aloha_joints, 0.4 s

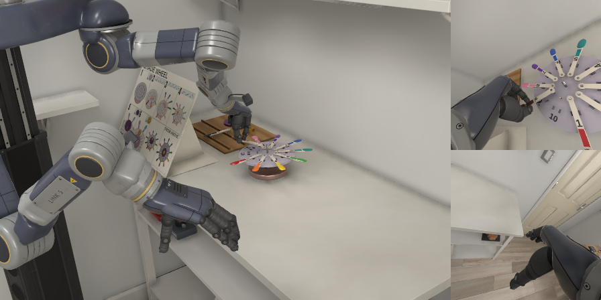R joints 2 42 -9 87 31 -92 -19, 568 -68 1009, 1 13 -99, 77 63 9, 96, tips 15 -12 123, 21 106 124, 4 106 125, -13 107 122, -28 104 102. L joints 13 92 125 113 145 33 109, 205 563 892, -5 1 -100, 0 -100 -1, 0, tips 15 -37 124, 16 -58 125, 6 -44 67, -9 -40 60, -20 -38 55. Torso joints 616. Base. Camera 1067 -600 1496, -57 71 -41, 80 60 -7
[0.232, 1.603, 2.180, 1.972, 2.530, 0.570, 1.896, 0.00, 0.015, -0.037, 0.124, 0.016, -0.058, 0.125, 0.006, -0.044, 0.067, -0.009, -0.040, 0.060, -0.020, -0.038, 0.055, 0.036, 0.741, -0.164, 1.518, 0.545, -1.606, -0.337, 1.00, 0.015, -0.012, 0.123, 0.021, 0.106, 0.124, 0.004, 0.106, 0.125, -0.013, 0.107, 0.122, -0.028, 0.104, 0.102, 0.616, 0.000, 0.000, 0.000]

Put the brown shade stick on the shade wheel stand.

[0.198, 1.566, 2.170, 1.951, 2.491, 0.533, 1.967, 0.00, 0.016, -0.044, 0.122, 0.017, -0.052, 0.123, 0.006, -0.044, 0.067, -0.010, -0.040, 0.060, -0.020, -0.038, 0.056, 0.036, 0.740, -0.164, 1.518, 0.545, -1.604, -0.337, 1.00, 0.015, -0.012, 0.123, 0.021, 0.106, 0.124, 0.004, 0.106, 0.125, -0.013, 0.107, 0.122, -0.028, 0.104, 0.102, 0.616, 0.000, 0.000, 0.000]
